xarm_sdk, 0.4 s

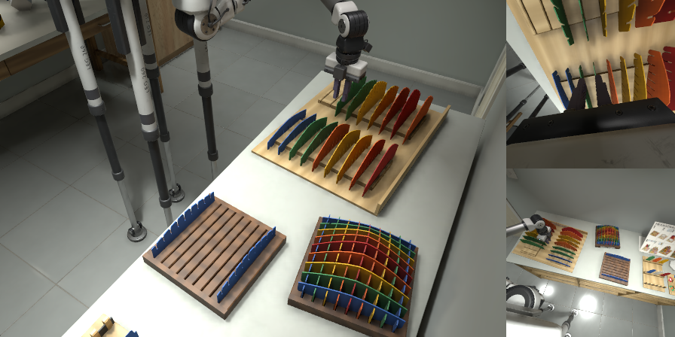R 666 127 960, 1 0 -100, 100 -10 1, 18. Base. Camera 965 -888 1631, -37 62 -69, 85 52 1
arm.set_servo_cartesian([666.4, 127.2, 960.2, 179.6, -0.1, 84.3])
arm.set_gripper_position(140)
base.move(0.0, 0.0, 0.0)

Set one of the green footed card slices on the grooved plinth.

arm.set_servo_cartesian([659.3, 232.0, 962.4, 179.7, -0.1, 83.8])
base.move(0.0, -0.1, 0.0)
